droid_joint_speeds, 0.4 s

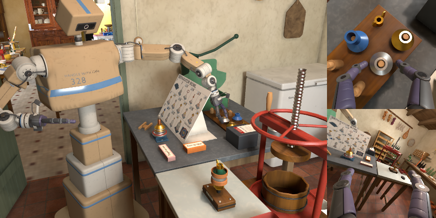R joints -16 43 25 128 -51 19 118, 358 -232 1062, 55 83 -9, 78 -47 41, 126, tips 0 -74 146, 0 74 147. L joints 92 60 -125 60 -37 5 -150, 484 622 857, 39 16 -91, 37 -93 0, 66, tips 0 42 146, 0 -41 147. Torso joints 523. Base. Camera 1397 -589 1492, -72 60 -36, 65 76 -3

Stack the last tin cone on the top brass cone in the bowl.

[0.00, 0.00, 0.00, 0.00, 0.00, 0.00, 0.00, 0.00, 0.000, 0.000, 0.000, 0.000, 0.000, 0.000, -0.03, -0.01, 0.00, -0.01, 0.02, 0.00, 0.01, 0.55, 0.000, -0.010, 0.000, 0.000, 0.012, 0.000, 0.000, 0.000, 0.000, 0.000]
